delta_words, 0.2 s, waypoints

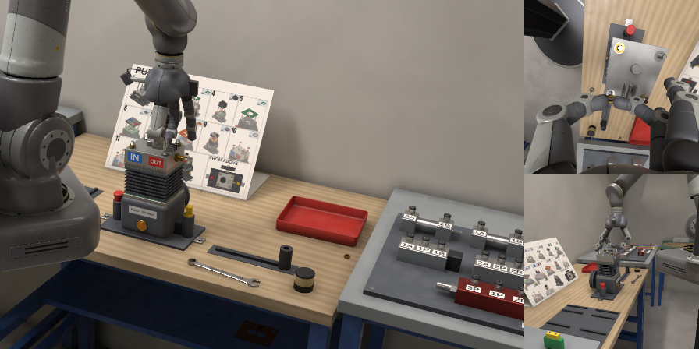R -158 582 1505, 0 100 0, 22 0 98, 5, tips 0 -17 158, 30 96 176, 0 12 160, -30 95 176. Base. Camera 1596, 4 39 92, 100 -9 0

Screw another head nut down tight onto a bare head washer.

R down 8 tipnear 1 close 5t500505497i500500500m500493496r500500500 B500500500
